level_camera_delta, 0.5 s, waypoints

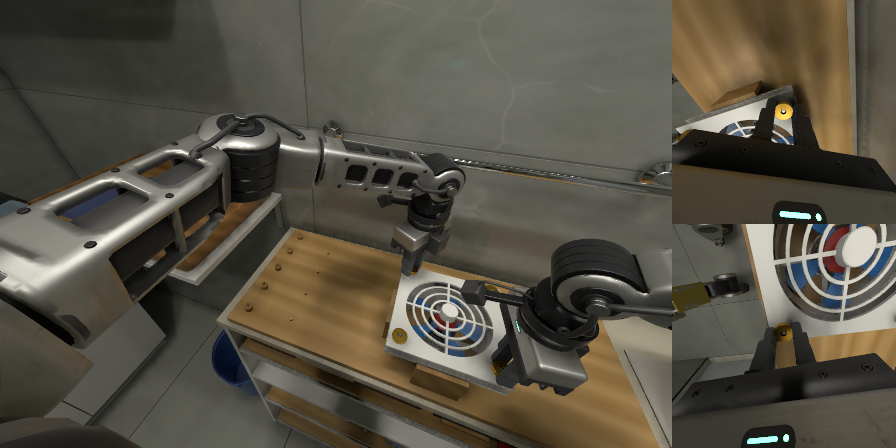R 251 408 160, 0 100 0, 26 0 97, 23. L 158 406 358, -1 100 1, 79 0 61, 23. Base. Camera 1328, 0 63 77, 100 0 0

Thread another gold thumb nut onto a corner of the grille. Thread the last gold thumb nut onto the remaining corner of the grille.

R500501500500504500496 L501500496499626500496 B500500500
